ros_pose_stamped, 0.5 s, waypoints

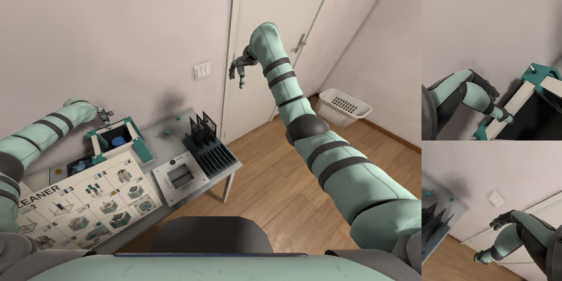R 645 -106 375, 0 -1 -100, 92 40 0, 64, tips 13 1 104, 18 77 106, 4 78 105. L 598 519 189, 10 7 -99, -89 -44 -12, 36, tips 17 5 105, 17 -44 105, 4 -43 105. Base. Head 0 52. Camera 78 2 707, 61 0 -79, 0 -100 0
right_pose: {position: {x: 0.6454, y: -0.1057, z: 0.3746}, orientation: {x: 0.548, y: 0.837, z: -0.004, w: 0.003}}
right_gripper: {position: 0.0639}
right_thumb: {thumb_x: 0.0126, thumb_y: 0.0010, thumb_z: 0.1044}
right_index: {index_x: 0.0176, index_y: 0.0773, index_z: 0.1057}
right_middle: {middle_x: 0.0035, middle_y: 0.0776, middle_z: 0.1053}
left_pose: {position: {x: 0.5978, y: 0.5186, z: 0.1891}, orientation: {x: -0.849, y: 0.525, z: -0.023, w: 0.055}}
left_gripper: {position: 0.0356}
left_thumb: {thumb_x: 0.0175, thumb_y: 0.0049, thumb_z: 0.1051}
left_index: {index_x: 0.0170, index_y: -0.0440, index_z: 0.1054}
left_middle: {middle_x: 0.0042, middle_y: -0.0426, middle_z: 0.1051}
base: {forward: 0.0000, left: 0.0000, turn_left: 0.000}
head: {pan: -0.001, tilt: 0.899}

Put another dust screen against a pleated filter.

right_pose: {position: {x: 0.6453, y: -0.1057, z: 0.3747}, orientation: {x: 0.548, y: 0.836, z: -0.003, w: 0.003}}
right_gripper: {position: 0.0641}
right_thumb: {thumb_x: 0.0127, thumb_y: 0.0006, thumb_z: 0.1048}
right_index: {index_x: 0.0176, index_y: 0.0775, index_z: 0.1057}
right_middle: {middle_x: 0.0035, middle_y: 0.0778, middle_z: 0.1055}
left_pose: {position: {x: 0.5940, y: 0.4867, z: 0.2141}, orientation: {x: -0.812, y: 0.580, z: -0.026, w: 0.052}}
left_gripper: {position: 0.0351}
left_thumb: {thumb_x: 0.0175, thumb_y: 0.0050, thumb_z: 0.1052}
left_index: {index_x: 0.0170, index_y: -0.0445, index_z: 0.1054}
left_middle: {middle_x: 0.0042, middle_y: -0.0424, middle_z: 0.1050}
base: {forward: 0.0000, left: 0.0000, turn_left: 0.001}
head: {pan: -0.001, tilt: 0.897}
